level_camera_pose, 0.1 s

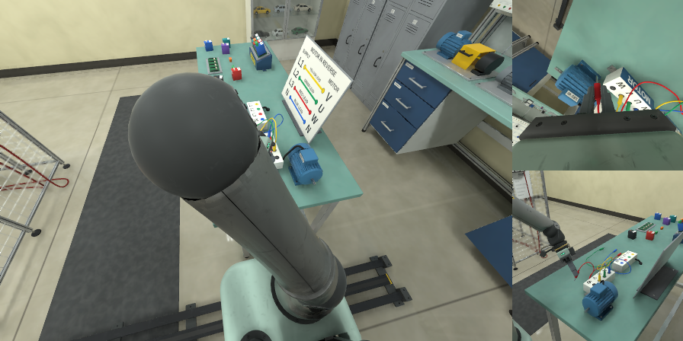R 48 522 442, 53 83 16, -77 40 49, 11. Camera 652, 0 80 60, 100 0 0
R512630361553583516423540549011

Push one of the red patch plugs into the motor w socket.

R517630371556575536427523565000
